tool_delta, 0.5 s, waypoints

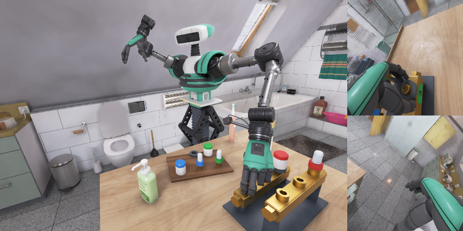R -213 -3 949, 0 100 0, -89 0 -46, 96, tips 15 -12 123, 21 106 124, 4 106 125, -13 107 122, -28 104 102. L 209 385 401, -1 100 0, 45 0 89, 51, tips 15 -14 125, 24 -79 126, 6 -79 125, -10 -40 66, -21 -39 60. Base. Camera 1393, -2 34 94, 100 7 0

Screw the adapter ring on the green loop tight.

R500500500500500500500 L499500500500501413499t500500500i500500500m500500500r500500499l500500500 B500499500
